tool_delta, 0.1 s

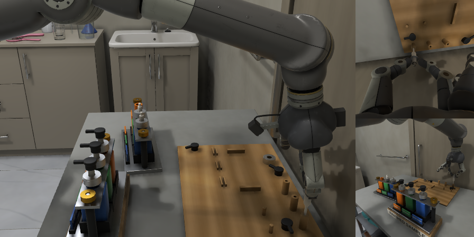R 257 414 600, 20 98 3, 13 -6 99, 16, tips 0 -21 176, 30 124 157, 0 19 178, -30 123 158. Camera 537, 0 42 91, 100 0 0

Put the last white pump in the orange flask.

R500500500500500500493t500504500i500500501m500496500r500502498
